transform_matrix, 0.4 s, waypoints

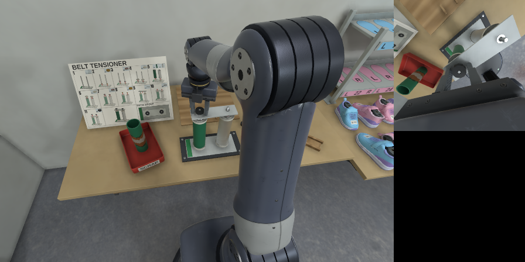R 501 65 238, 0 -1 -100, -35 -94 1, 38. Base. Head -8 51. Camera 16 143 729, 62 -9 -78, -14 -99 0
matrix: 0.936 -0.353 -0.003 0.501 -0.353 -0.935 -0.011 0.065 0.001 0.011 -1.000 0.238; gripper: 0.038
base: 0.000 0.000 0.000
head: -0.140 0.890

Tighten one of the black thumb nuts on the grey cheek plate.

matrix: 0.921 0.390 0.001 0.501 0.390 -0.921 -0.012 0.064 -0.003 0.011 -1.000 0.239
head: -0.142 0.889
